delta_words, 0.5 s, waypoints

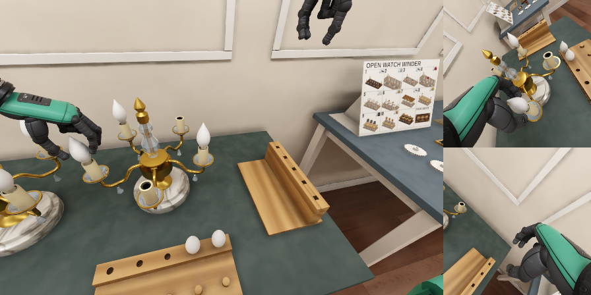R 204 54 446, -1 100 0, -44 -1 90, 44, tips 15 17 124, 24 76 125, 6 76 125, -10 40 66, -21 39 60. L -309 272 295, 1 100 1, -87 2 -49, 37, tips 16 -21 124, 24 -73 125, 6 -73 125, -10 -41 57, -22 -41 52. Base. Head -14 32. Camera 518, 2 65 76, 100 -4 0

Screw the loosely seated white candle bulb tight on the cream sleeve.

R away 1 open 1t499500500i500501500m500500500r500500500l500500500 L right 1 tipnear 1 ccw 61 tipright 1 open 3t499502500i500499500m500499500r500500507l500502506 B500500499 E501500
